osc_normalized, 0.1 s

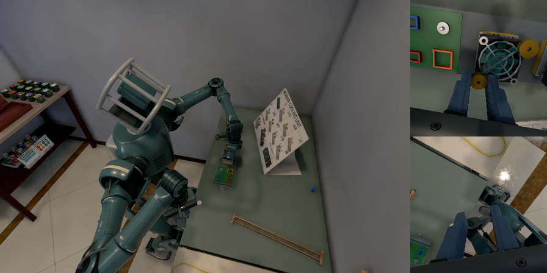R 302 -278 274, 0 0 -100, -74 -67 1, 31. L 411 199 101, 0 0 -100, 8 100 0, 20. Base. Camera 492 -600 1011, -20 69 -69, 97 26 -2

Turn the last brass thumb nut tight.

[0.000, 0.000, 0.000, 0.000, 0.000, 0.000, 0.44, 0.000, 0.000, 0.000, 0.000, 0.000, 0.127, 0.99, 0.000, 0.000, 0.000]
